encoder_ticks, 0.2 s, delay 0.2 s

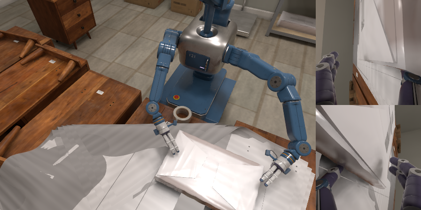R joints 117 -19 59 90 -40 -96, 745 115 89, 43 74 -52, 42 35 84, 102, tips 0 -65 145, 12 55 146, -12 55 146. L joints 119 49 52 61 -55 -107, 712 536 109, 83 -43 -35, -37 5 -93, 126, tips 0 78 144, 12 -74 147, -12 -74 147. Torso joints 201. Camera 1233 292 1056, -56 -30 -77, -47 88 0
3376,1831,2719,3072,1594,950,102,0,-65,145,12,55,146,-12,55,146,3397,2610,2638,2748,1426,834,126,0,78,144,12,-74,147,-12,-74,147,201

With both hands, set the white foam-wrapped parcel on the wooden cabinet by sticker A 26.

3404,1830,2786,3138,1529,889,82,0,-39,147,12,55,146,-12,55,146,3526,2687,2791,2684,1505,802,116,0,61,150,12,-74,147,-12,-74,147,202
